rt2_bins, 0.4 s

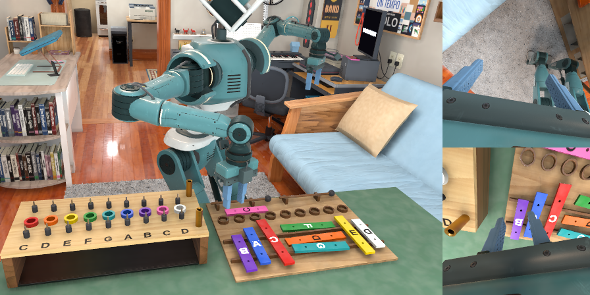R 361 -448 149, -1 0 -100, 35 94 -1, 39. L 282 387 294, 0 0 -100, 0 -100 0, 110. Base. Camera 755 -1245 704, -44 80 -41, 86 51 6

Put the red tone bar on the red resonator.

0 182 158 94 129 127 85 164 128 128 128 128 128 128 0 128 128 128
